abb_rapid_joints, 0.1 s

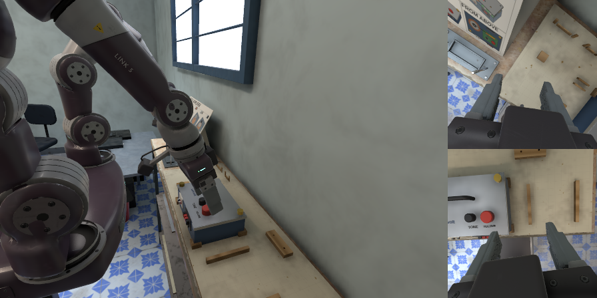R joints -7 -17 19 137 -1 21 1, 332 -155 1045, 34 4 -94, 12 -99 0, 70. L joints 24 -2 25 122 0 18 1, 373 331 1009, 29 13 -95, 42 -91 0, 60. Torso joints 704. Base. Camera 196 -556 1336, 36 85 -38, 93 -37 5
T_ROB_R: MoveAbsJ [-7.3,-17.0,18.9,137.0,-0.7,21.2,0.9], vmax, fine, tool0;
T_ROB_R: g_MoveTo 69.7;
T_ROB_L: MoveAbsJ [24.3,-2.4,24.5,121.7,-0.3,17.7,0.6], vmax, fine, tool0;
T_ROB_L: g_MoveTo 59.7;
Set_torso [703.8];
Set_base [0.0,0.0,0.0];

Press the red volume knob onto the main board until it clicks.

Stop;
